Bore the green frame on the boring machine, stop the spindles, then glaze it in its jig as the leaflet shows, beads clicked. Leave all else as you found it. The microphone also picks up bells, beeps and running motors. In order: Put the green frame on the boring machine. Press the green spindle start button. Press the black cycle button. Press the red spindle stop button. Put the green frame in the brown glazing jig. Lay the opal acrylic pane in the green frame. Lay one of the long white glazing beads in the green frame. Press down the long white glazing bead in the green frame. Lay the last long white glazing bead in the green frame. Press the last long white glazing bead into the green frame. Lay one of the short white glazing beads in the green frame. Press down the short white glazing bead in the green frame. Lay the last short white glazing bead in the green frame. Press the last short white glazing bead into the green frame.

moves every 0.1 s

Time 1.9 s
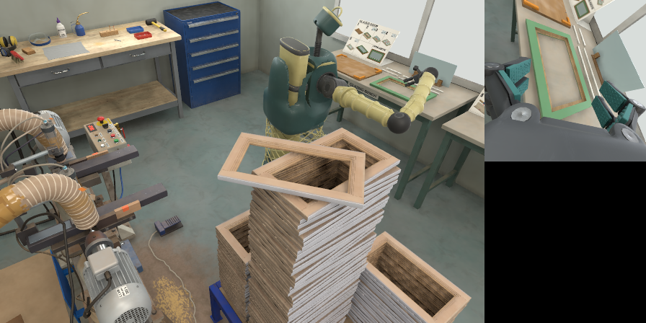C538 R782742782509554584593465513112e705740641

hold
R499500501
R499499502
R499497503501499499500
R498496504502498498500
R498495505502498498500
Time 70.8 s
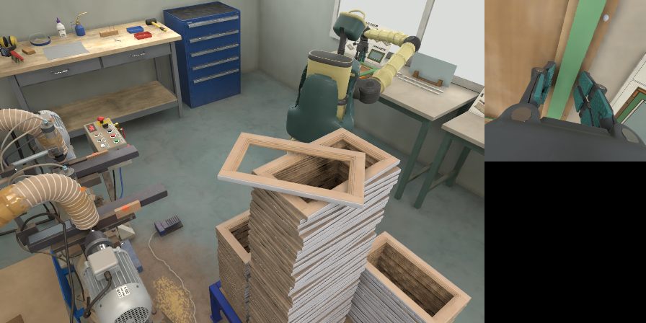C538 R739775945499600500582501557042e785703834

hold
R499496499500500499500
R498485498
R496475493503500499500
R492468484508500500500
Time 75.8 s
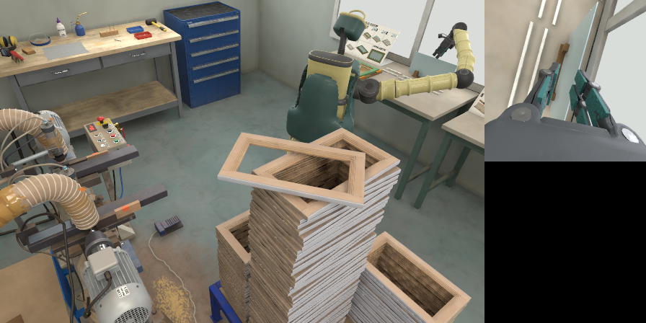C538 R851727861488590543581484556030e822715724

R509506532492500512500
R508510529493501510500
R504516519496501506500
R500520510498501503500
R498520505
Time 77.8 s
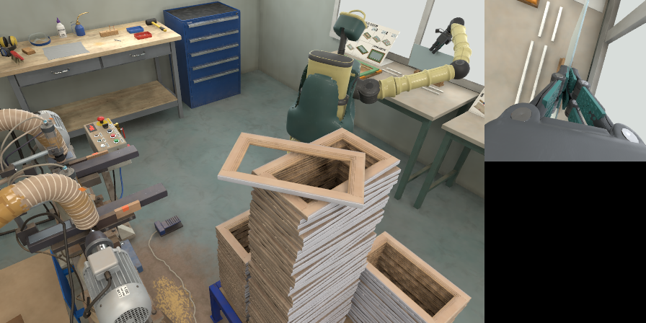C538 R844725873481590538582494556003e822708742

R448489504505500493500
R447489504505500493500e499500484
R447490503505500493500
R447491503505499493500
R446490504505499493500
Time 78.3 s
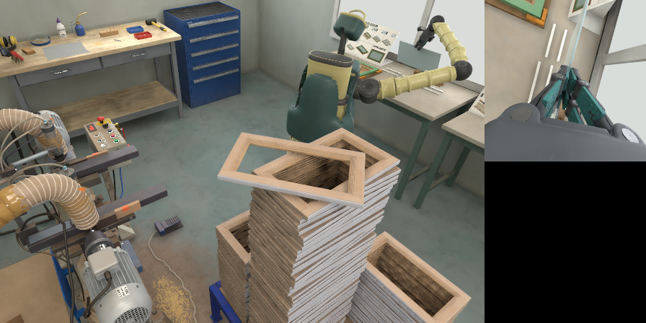C538 R815719875494588547580477555003e821707734

R446490504505499493500
R447491505505500493500
R447493506505500493500
R446494509505499492500
R447496511505499492500
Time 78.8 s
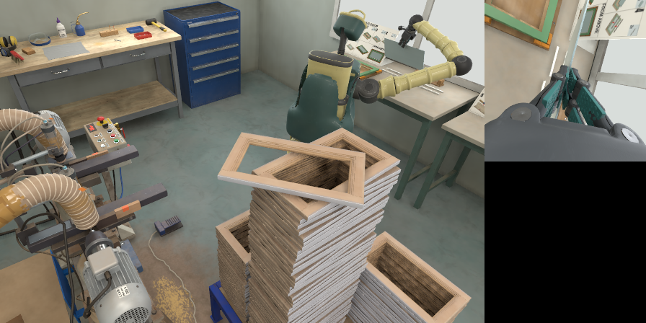C538 R786716879506583555576460552003e818699735

R448498513505500493500e494483519
R449501515505500494500e493482524
R450504518504500494500e491478529
R450506521504500493500e488476534
R451508524504500493500e486475539
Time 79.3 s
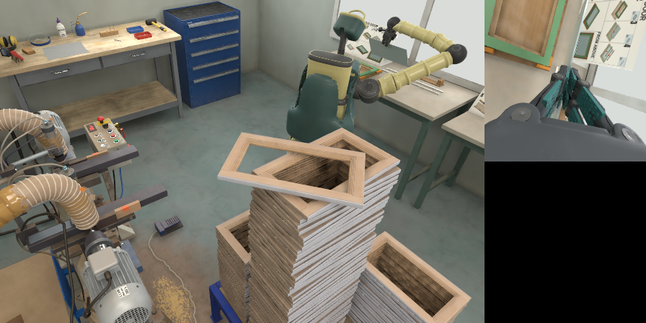C538 R759718889517577561570447548003e813688749

R453510525504500494500e484476542
R455513527503500495500e482477545
R457515529503500495500e479480548
R458516530503500494500e476482550
R460516529503501494500e474484550
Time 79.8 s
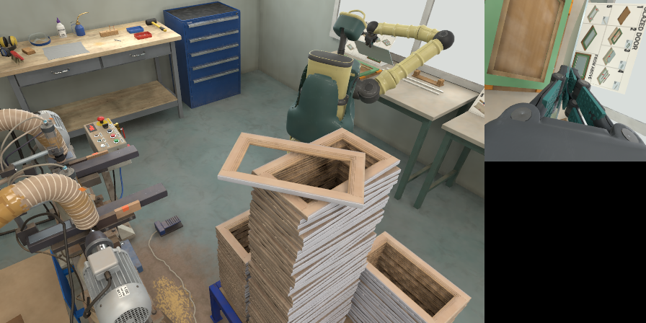C538 R735727904525572565564437544003e803675775

R460516530502501495500
R459517531502500495500
R459517531503500495500
R460517530503500495500
R464516527503500495500e468497546
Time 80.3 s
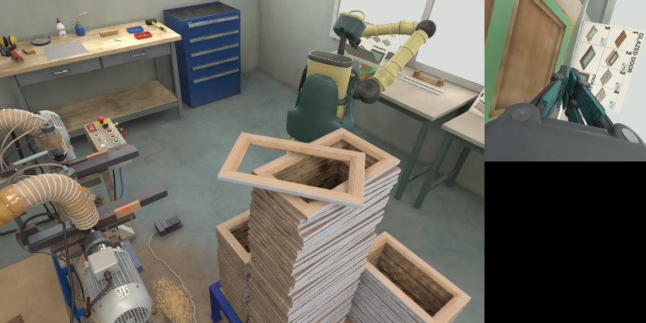C538 R713737921532566567559430541003e785669803

R469515523502500496500
R481514515502500497500
R491515507
R497516502
R499515502
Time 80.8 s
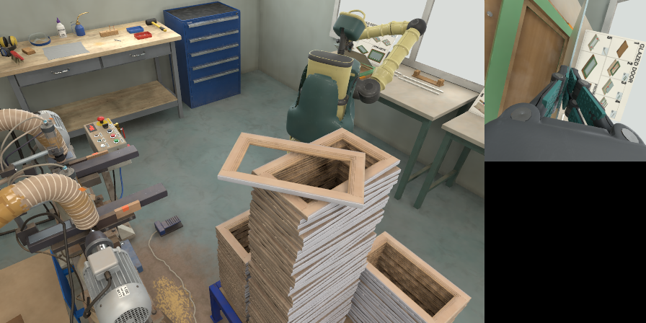C538 R706745927535564569557427539003e776670817

R498509505
R497503509
R499502506501499500500
R502503502
R504503500503496502500
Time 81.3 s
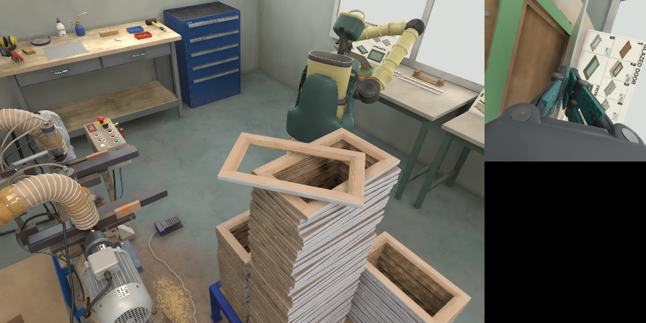C538 R706748929535564569556427539003e775671820

R505504500503496502500
R505504500503497502500
R504504500503497501500
R504502500
R504500501
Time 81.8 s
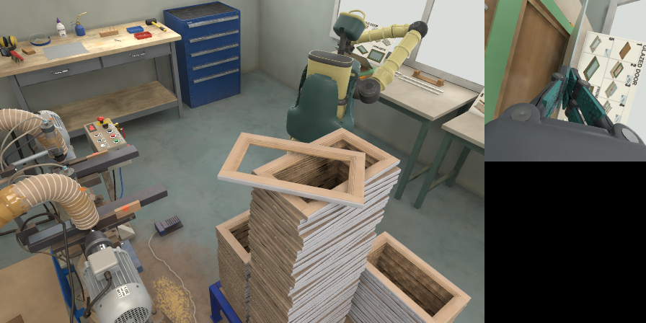C538 R709750929531562572556427539003e780674817

R503500501
hold
hold
hold
R498500499500500500516
R495501496
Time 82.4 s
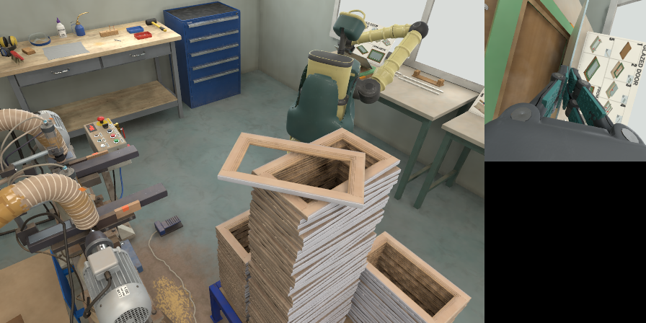C538 R708750928530563572557428539011e781674817

R491506492
R488511490
R487515491
R487517492
R488517492e496508511
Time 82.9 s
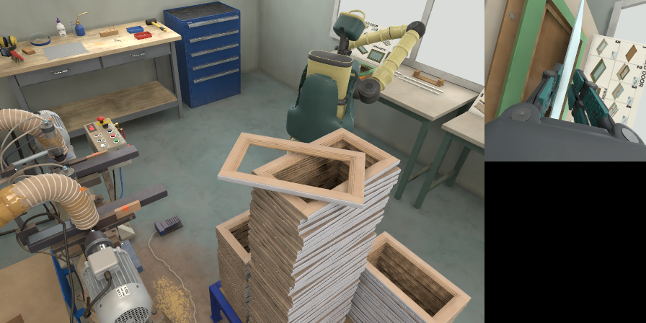C538 R702757923531562572557427539022e778675820

R490516493
R495514496
R498513498
R499512499
R498512499
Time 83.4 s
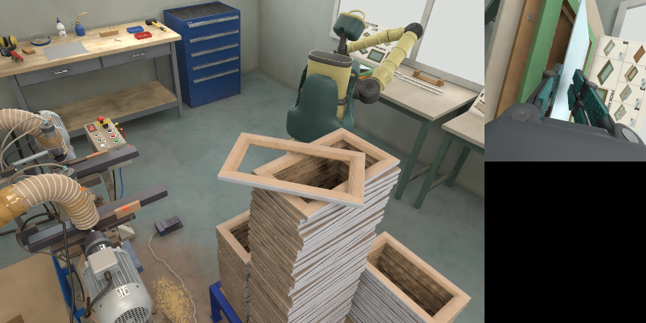C538 R700765922531562572557427539022e777679825

R495509497
R493506495
R492501495
R493497495500500500508
R495493495
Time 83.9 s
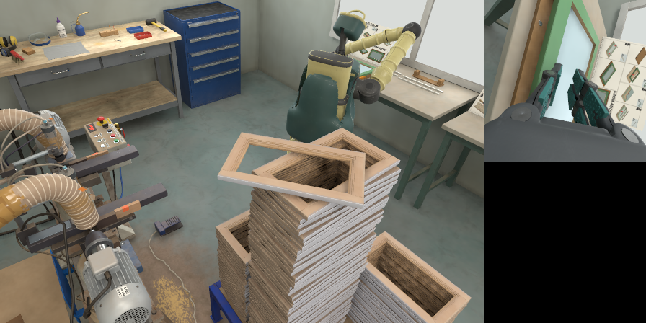C538 R697767920531562572557427539023e775679827

R496491494499500502500
R500488492496500506500
R505487490493500510500
R508485488491500512500
R509483487490500513500
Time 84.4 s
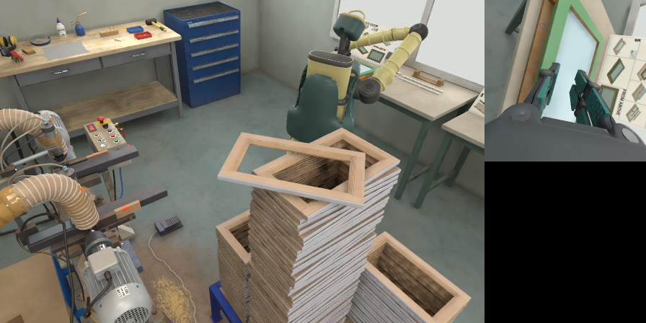C538 R698759914520574564567441546030e782678818

R509482486489500514500
R509482486489500515500e527512475
R508483487490500514500e525514478
R507485488491500513500
R506487490492500511500
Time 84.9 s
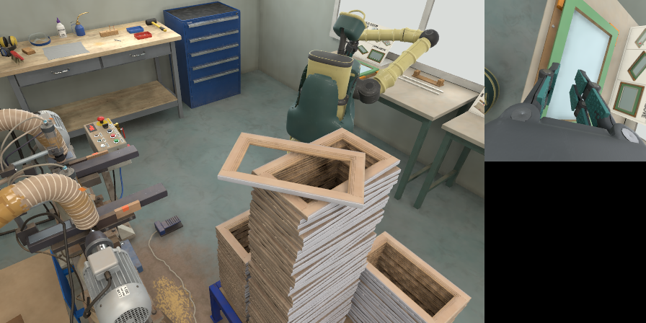C538 R702750907500587550578469554030e796683805

R505489493494500508500
R502495496496500504500
hold
hold
hold
hold
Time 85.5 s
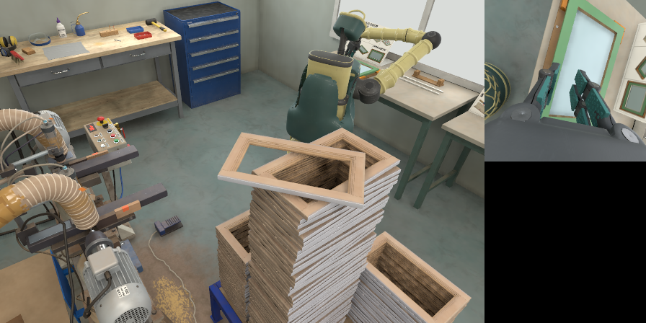C538 R703748905495589546580476555030e799685802

hold
R512501495500500501500
R527502489
R540503482499500502500
R546504479499500502500
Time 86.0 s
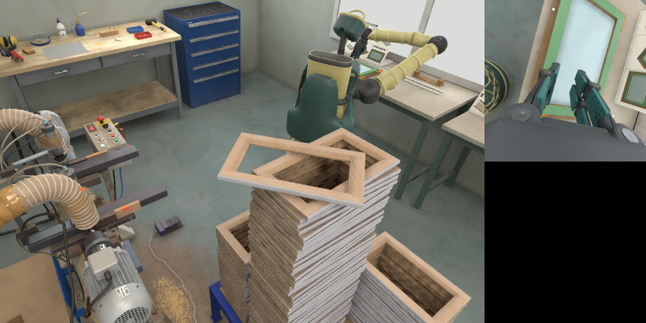C538 R716749899493589545580478555030e805689792

R549504479499500502500e528523455
R550505478498500502500e526525454
R551505478498500502500e522524453
R550505478498500502500e519524453
R549504478498500502500e516523454
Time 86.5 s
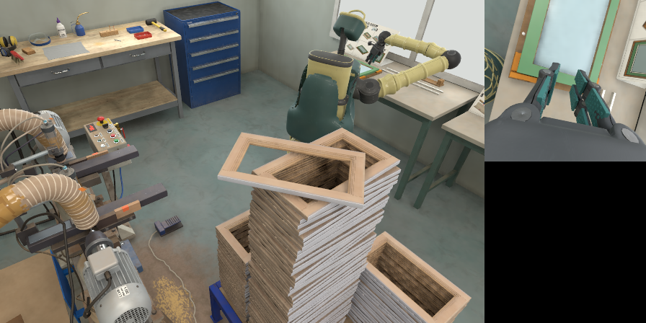C538 R744752887489589543581483556030e819702766

R550505479498500502500
R551505478
R550505478498500502500
R549504478
R549504479498500502500
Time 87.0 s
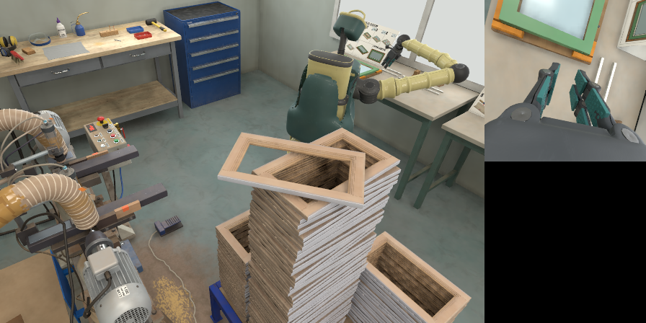C538 R772754875486590541582487557030e824714741

R550505478e502520465
R550505478498501502500e501520468
R549505479498501502500e500518470
R550504479499500502500e499517473
R549504479499500501500
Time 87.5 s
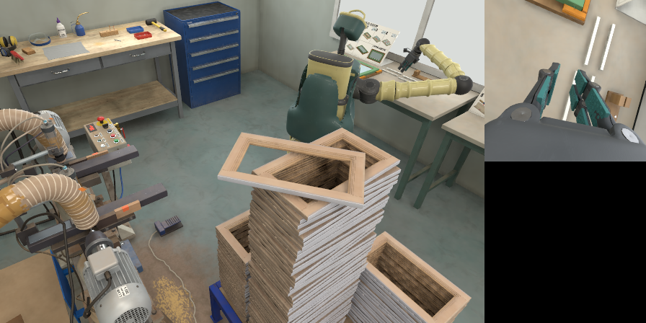C538 R800757863481590539582492557030e824725723

R546504480498500501500
R537503484498500501500
R527502488499500501500
R513501494
hold
